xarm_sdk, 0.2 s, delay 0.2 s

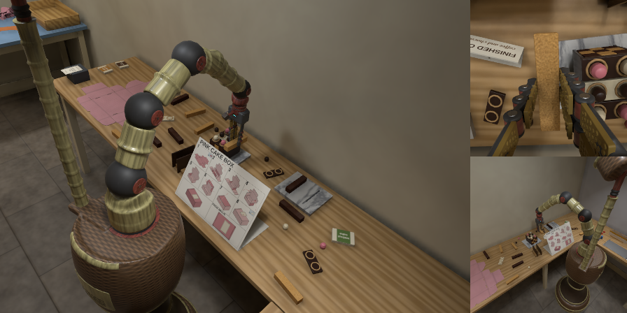R 672 -32 191, -1 1 -100, 24 97 0, 28. Base. Camera -488 -670 1222, 67 36 -65, 53 -85 7
arm.set_servo_cartesian([672.5, -31.8, 190.7, 179.9, -0.7, 166.0])
arm.set_gripper_position(177)
base.move(0.0, 0.0, 0.0)

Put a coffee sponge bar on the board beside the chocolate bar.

arm.set_servo_cartesian([693.5, -130.8, 163.9, 180.2, -0.4, 166.1])
arm.set_gripper_position(174)
